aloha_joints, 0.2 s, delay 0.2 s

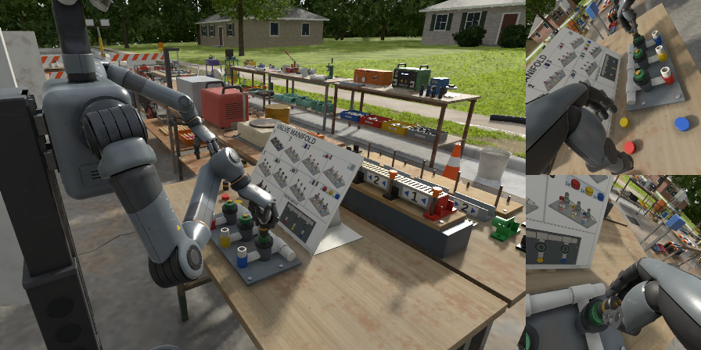R joints 7 26 -44 122 -15 -111 92, 447 -166 139, 1 0 -100, 65 -76 0, 18, tips 16 33 123, 25 66 124, 6 69 124, -13 42 57. L joints 53 102 -71 123 121 -37 -48, 463 299 205, 0 0 -100, -45 89 0, 69, tips 17 -4 124, 27 -89 125, 6 -90 125, -13 -40 66. Torso joints 768. Base. Camera -14 -903 665, 49 78 -39, 85 -53 0
[0.930, 1.784, -1.240, 2.150, 2.114, -0.642, -0.836, 0.72, 0.017, -0.004, 0.124, 0.027, -0.089, 0.125, 0.006, -0.090, 0.125, -0.013, -0.040, 0.066, 0.124, 0.456, -0.775, 2.121, -0.253, -1.939, 1.608, 0.19, 0.016, 0.033, 0.123, 0.025, 0.066, 0.124, 0.006, 0.069, 0.124, -0.013, 0.042, 0.057, 0.768, 0.000, 0.000, 0.000]

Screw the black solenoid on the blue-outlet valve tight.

[0.930, 1.782, -1.240, 2.151, 2.111, -0.642, -0.832, 0.72, 0.017, -0.004, 0.124, 0.027, -0.089, 0.125, 0.006, -0.089, 0.125, -0.013, -0.041, 0.066, 0.126, 0.457, -0.775, 2.114, -0.249, -1.942, 1.605, 0.14, 0.016, 0.033, 0.123, 0.025, 0.066, 0.124, 0.006, 0.069, 0.124, -0.013, 0.042, 0.057, 0.768, 0.000, 0.000, 0.000]
